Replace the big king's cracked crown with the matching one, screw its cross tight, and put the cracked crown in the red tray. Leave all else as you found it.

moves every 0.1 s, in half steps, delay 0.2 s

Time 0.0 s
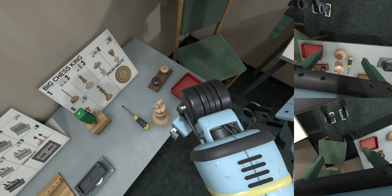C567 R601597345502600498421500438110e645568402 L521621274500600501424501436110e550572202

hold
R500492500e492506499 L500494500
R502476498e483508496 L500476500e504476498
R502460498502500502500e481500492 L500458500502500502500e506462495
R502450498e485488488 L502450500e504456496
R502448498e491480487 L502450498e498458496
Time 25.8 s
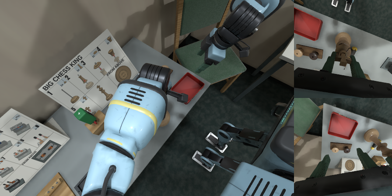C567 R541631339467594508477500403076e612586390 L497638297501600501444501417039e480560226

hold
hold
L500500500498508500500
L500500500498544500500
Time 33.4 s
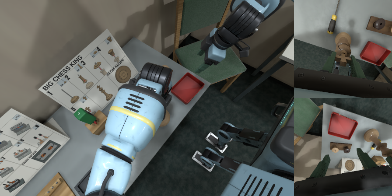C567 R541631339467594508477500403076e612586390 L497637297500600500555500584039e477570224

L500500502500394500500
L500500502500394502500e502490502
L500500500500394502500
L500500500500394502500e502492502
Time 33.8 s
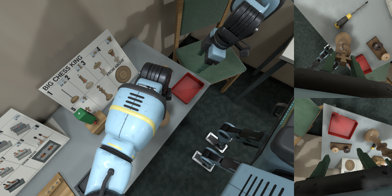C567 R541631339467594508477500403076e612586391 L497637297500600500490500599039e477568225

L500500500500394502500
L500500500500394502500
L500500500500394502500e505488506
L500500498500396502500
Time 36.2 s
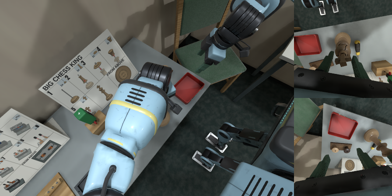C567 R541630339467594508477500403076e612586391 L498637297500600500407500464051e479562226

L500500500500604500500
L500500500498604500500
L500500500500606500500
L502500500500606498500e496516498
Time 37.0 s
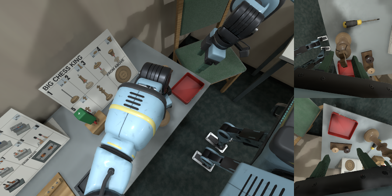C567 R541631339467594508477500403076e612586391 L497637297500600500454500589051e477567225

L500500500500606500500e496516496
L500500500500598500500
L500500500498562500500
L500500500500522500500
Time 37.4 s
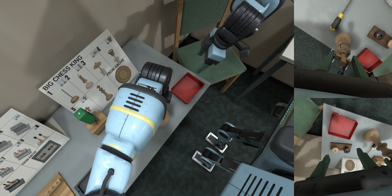C567 R541631339467594508477500403076e612586391 L497637297500600500530500595051e477569225

hold
L500500500500500500473
hold
hold
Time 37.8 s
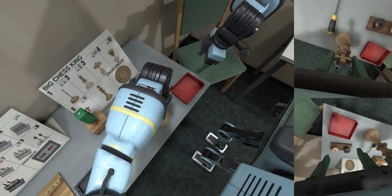C567 R541631339467594508477500403076e612586391 L497637297500600500555500583050e477570225

hold
L500500502500492500500
L500500502500452500500
L500500502500410500500e502492502
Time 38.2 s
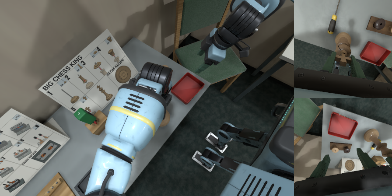C567 R541631339467594508477500403076e612586391 L497637297500600500555500583039e477570225

L500500502500390500500
L500500502500388502500e502490502
L500500502500386502500
L500500500500386502500e502492502
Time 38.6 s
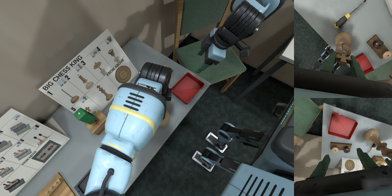C567 R541630339467594508477500403076e612585390 L497637297500600500494500600039e477568225

L500500500500388502500
L500500500500386502500
L500500500500386502500e504486504
L500500500500386502500
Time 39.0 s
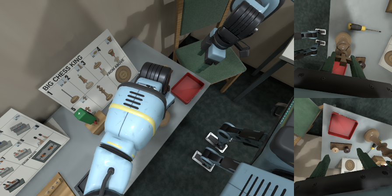C567 R541631339467594508477500403076e612586391 L497637297501600500422500563039e478566225

L500500498500386502500e504488504
L500500498498388502500
L500500498498388502500e505488506
L500500498498392504500
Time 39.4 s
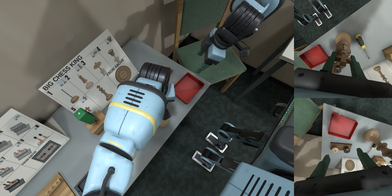C567 R541631339467594508477500403076e612586391 L497637297501600500401501483039e478564225

L500500498498414502500
L500500498498442502500
L500500498498466502500
L500500498498482502514
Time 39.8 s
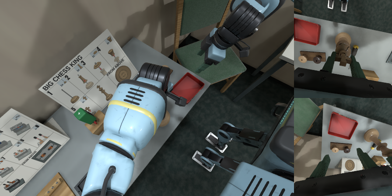C567 R541631339467594508477500403076e612586391 L497637297501600501435501424039e479561226

L502500498498494502512
hold
hold
L498500502498508500500
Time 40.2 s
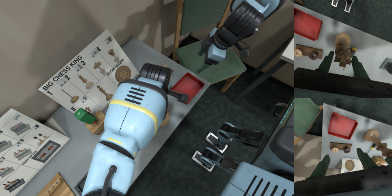C567 R541631339467594508477500403076e612586391 L498637297501600500445501416051e480560226

L498500502500544500500e496512500
L500500500500582500500
L500500498500602500500
L500498500500606500500e494516499
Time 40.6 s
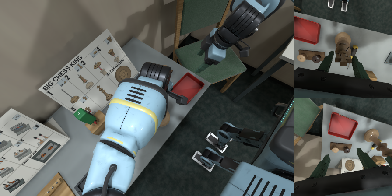C567 R541631339467594508477500403076e612586391 L497637297500600500428500431051e480560226

L500502500498606498500
L500502500498606498500
L500500502500606500500e496514496
L502500500500606500500
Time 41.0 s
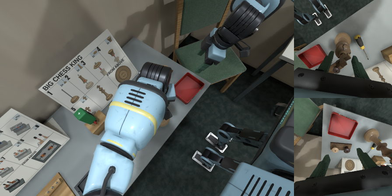C567 R541631339467594508477500403076e612586391 L497637297500600499400500501051e478563226

L502500500500606498500
L500500502500606498500e496514498
L498500502500606500500
L500502500500606500500
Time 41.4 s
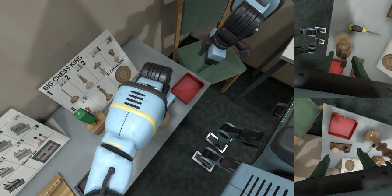C567 R541631339467594508477500403076e612586390 L498637297500600500430500572051e478566225

L500496500500606500500e498510498
L502500500500606500500
L500502500500606498500
L500502500498598498500e496514500
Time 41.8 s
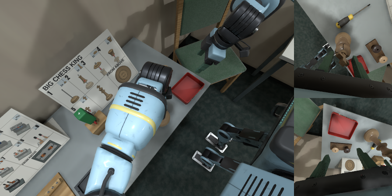C567 R541630339467594508477500403076e612586391 L497637297500600500492500600051e477568225

L500498500500562500500
L500500500500522500500
hold
L500502500500500500473
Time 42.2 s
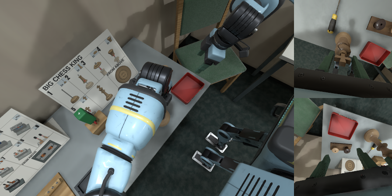C567 R541631339467594508477500403076e612586391 L498638297500600499554500584051e476571225

hold
hold
hold
L502500502500492500500
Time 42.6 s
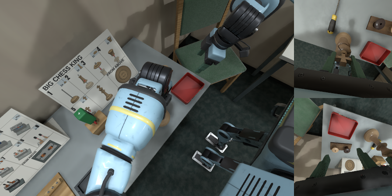C567 R541631339467594508477500403076e612586391 L497637297500600500556500583039e476571225

L502500502500456500500
L502500502500418500500
L500498502500398502500e502492502
L500498502500394502500
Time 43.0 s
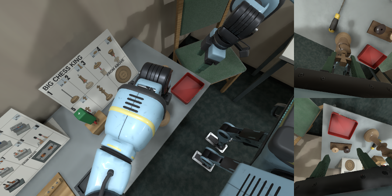C567 R541631339467594508477500403076e612586391 L497637297500600500544500590039e477570224

L500498500500394502500
L500498500500396502500
L500498500498396502500e503492506
L500498500498396502500
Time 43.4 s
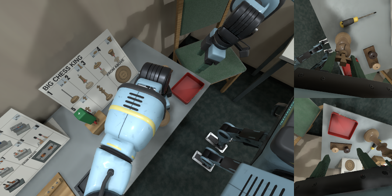C567 R541631339467594508477500403076e612586391 L497637297500600500470500595039e477568225

L500498500500394502500
L500498500500396502500
L500498500500396502500e506486503
L500496500500396502500
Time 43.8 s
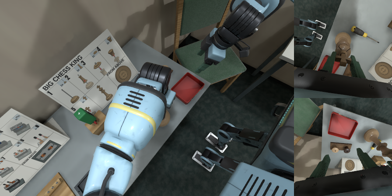C567 R541631339467594508477500403076e612586391 L497637297500600500412500547039e478565225

L500496500498396502500e504486504
L500496498498396502500
L500496498498396502500e504488504
L500496498498396502500
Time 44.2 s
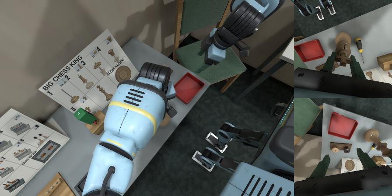C567 R541631339467594508477500403076e612586391 L497637297501600500407501463039e479563225

L500496498498394502500
L500496498498402502500
L500496498498438502500e504488502
hold
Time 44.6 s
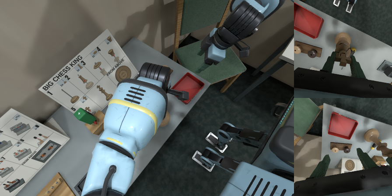C567 R541631339467594508477500403076e612586391 L497637297500600500459500409039e480559226

L500502500
L500502500500500500500
hold
hold
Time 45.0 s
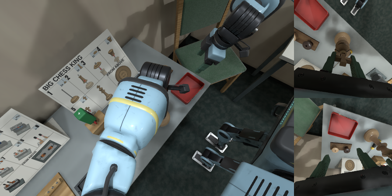C567 R541631339467594508477500403076e612586391 L497636297500600500476500403039e481558226

L500484500
R498500496 L498466498
R482502482500496500500 L487452489
R464504464500490500500 L471452475
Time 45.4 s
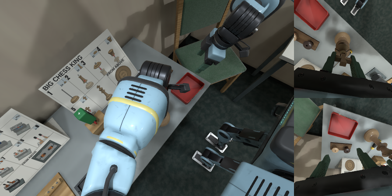C567 R541631339467594508477500403076e612586391 L497635297500600500476500403039e481557226

R441506442500486500500 L451468453e497502438
R428506425500482500500 L437486438e494516424
R421506418500480500500 L430496431e496522424
R419506418500478502500 L428496431e500522426
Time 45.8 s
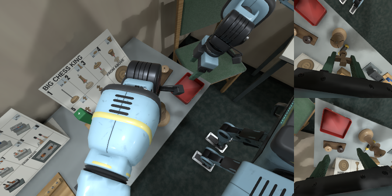C567 R532632330466594505485500401076e602586386 L490626290500600500476500403039e481555217

R421508418500478502500 L428496431e502526427
R421508420500480500500 L428494433e505526435
R421506422500480500500 L428494431
R428506427500480502500 L430498431
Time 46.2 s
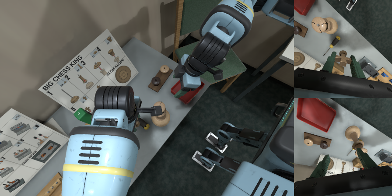C567 R514633313466594500500500400076e584587374 L474625275500600500476500403039e481560201

R443504442500484502500 L433496437
R462504462498490502500 L439496442
R480502482 L453496457
L467498471
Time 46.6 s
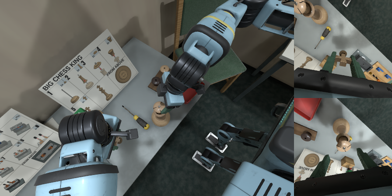C567 R501634300467594496512501401076e571587359 L461625261500600500476500403039e483565188

R500498500500500500500 L484500486
hold
L500498500
hold
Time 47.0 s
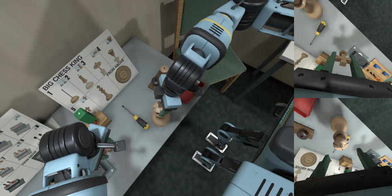C567 R499634297466594495514500401076e569588356 L454624254500600500476500403039e484567184

hold
hold
R496522502
R492544505502500500488
R492554505
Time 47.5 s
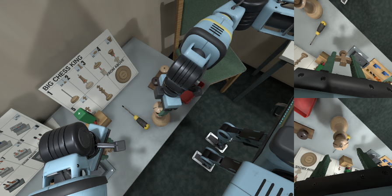C567 R499634297466594495514500401076e569588356 L454624254500600500476500403039e484567184

R496550502
R498546500
R500538500
R500522500
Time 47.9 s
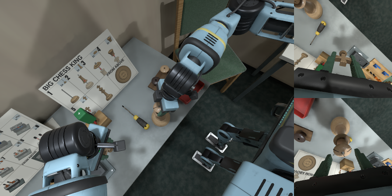C567 R497644298466594496514501401064e569593356 L454624254500600500476500403039e484567184

hold
hold
R500500500500500500472
hold
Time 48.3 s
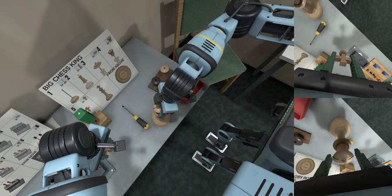C567 R497650298466594496514501401064e569596355 L454624254500600500476500403039e484567184

hold
hold
hold
hold
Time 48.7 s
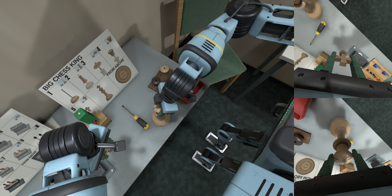C567 R497650298466594496514501401050e569596355 L454624254500600500476500403039e484567184

R500480500
R500460500
R500446500 L500500500
R502442502500502500500
R507436507500506500500
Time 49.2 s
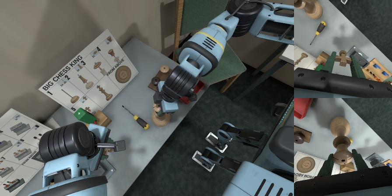C567 R497646298466594496514500401050e569593355 L454624254500600500476500403039e484567184

R516438516500508500500
R540458540500510500500
R563484562500512500500
R572504573500512500500
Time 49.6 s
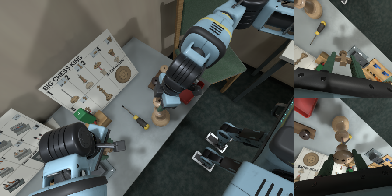C567 R499633300466594497510500401050e570586357 L454624254500600500476500403039e484567184

R572516571500512498500
R567536565500514498500
R563554560500514500500
R556570550500512500500
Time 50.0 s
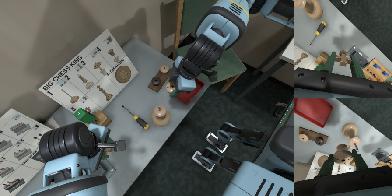C567 R513632313465594500502500400050e582586372 L454624254500600500476500403039e484567184

R549578547500512498500
R545584543500512498500
R543584542500512500500
R540580540500512500500
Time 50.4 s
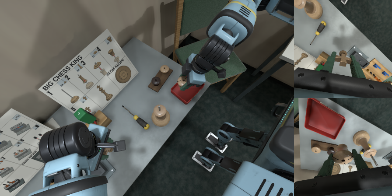C567 R526646325466594503492500400050e594593381 L454624254500600500476500403039e484567184

R536570536500510500500
R529556527500508500500
R520538518500504500500
R511520509
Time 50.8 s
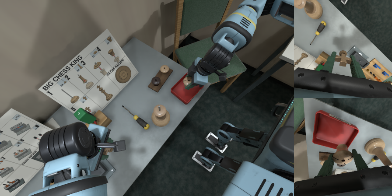C567 R533661333466594506484500401050e604603386 L454624254500600500476500403039e484567184

R504506504500502500500
hold
hold
R496518504
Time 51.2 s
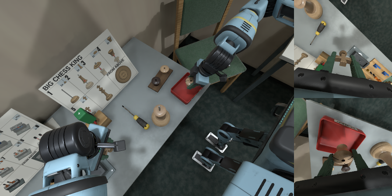C567 R537668336466594507481500402050e608606387 L454624254500600500476500403039e484567184

R493536509
R493552509
R497556506
R500550502
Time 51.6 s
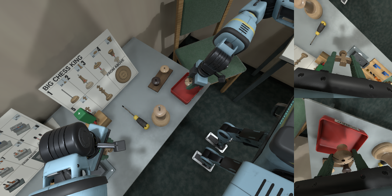C567 R537671337466594507481500402050e608608387 L454624254500600500476500403039e484567184

R500540500
R500532500
R500524500
R500510500
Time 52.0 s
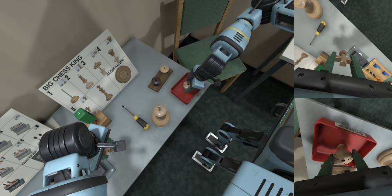C567 R536681338466594507481500402050e608613385 L454624254500600500476500403039e484567184

hold
hold
hold
R500502500500500500518
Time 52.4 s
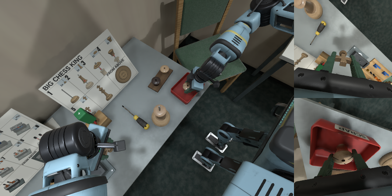C567 R536685338466594507481500402050e609615385 L454624254500600500476500403039e484567184

hold
R500502500
hold
hold
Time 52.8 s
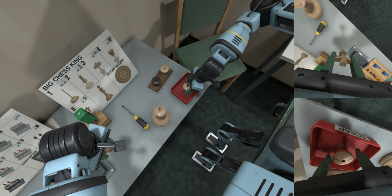C567 R536686338466594507481500402068e609615385 L454624254500600500476500403039e484567184

hold
R500476500
R500448500
R496420502500504500500
R491412511500506498508
R463436534500510498500
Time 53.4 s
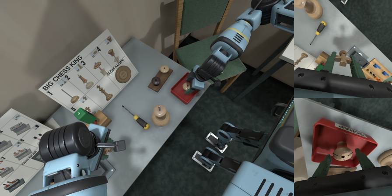C567 R536680338466594507481500402068e609612386 L454624254500600500476500403039e484567184

R436472559500512500500
R421498573500512500500
R422506575500510500500
R423508573500510500500
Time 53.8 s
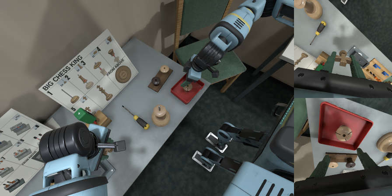C567 R531667343467594509475500403076e606605387 L454624254500600500476500403039e484567184

R429506568500510500500
R445506552500508502500
R462504536500506502500
R482504518
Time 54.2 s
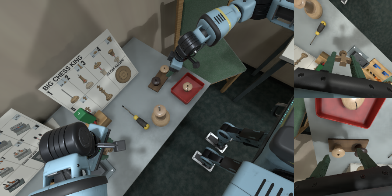C567 R514668359468594511468500405076e600605383 L454624254500600500476500403039e484567184

hold
hold
hold
R497518506
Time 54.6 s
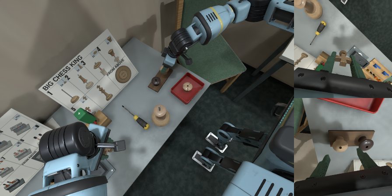C567 R508669365468594512464500407076e597605382 L454624254500600500476500403039e484567184

R493536511502502500488
R495548511
R497546506
R500544502
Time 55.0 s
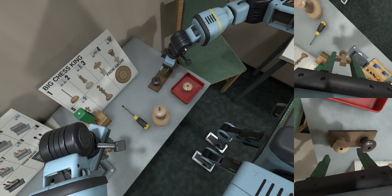C567 R507673366468594513464500407074e596607381 L454624254500600500476500403039e484567184

R500536500
R500520500
hold
hold
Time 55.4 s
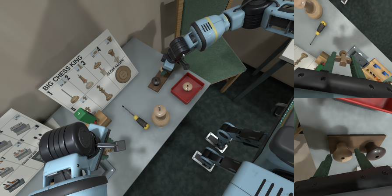C567 R507681367468594513464501407064e596611379 L454624254500600500476500403039e484567184

R500500500500500500472
R500500500
hold
hold
